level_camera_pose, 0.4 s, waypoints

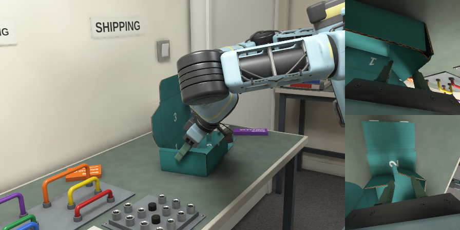R 127 387 1231, 18 98 -5, 95 -18 -24, 43. L 18 400 1038, -53 80 28, -40 5 -91, 49. Base. Camera 1265, -1 26 97, 100 4 0
R532597558518598495595482476043 L504600510447580528460505409049 B500500500

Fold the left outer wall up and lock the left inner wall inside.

R532598558517598495595482476048 L504597513448582524459500409060
